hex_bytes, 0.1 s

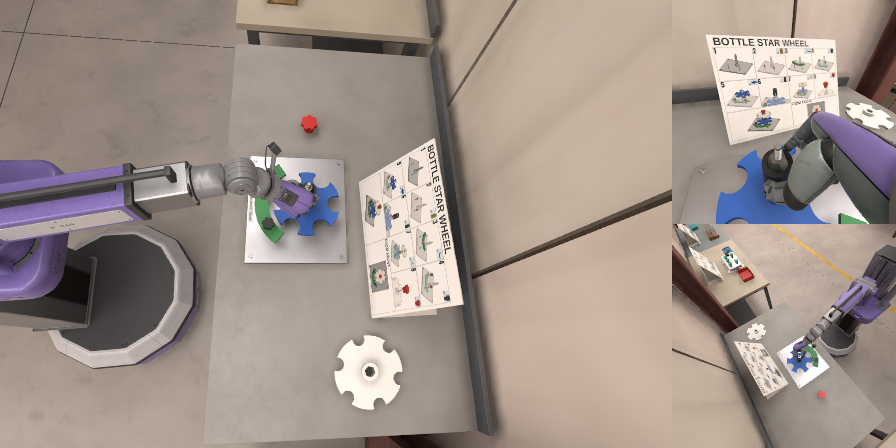R 38 915 402, 31 83 46, 81 2 -58, 19, tips 15 15 122, 15 65 123, 7 33 70, -8 29 65, -17 31 57. Base. Camera 1054, 11 94 33, 99 -12 0

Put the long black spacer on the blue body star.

7E980181B800800800F42800800800800800800800800800800800800800800800800800800
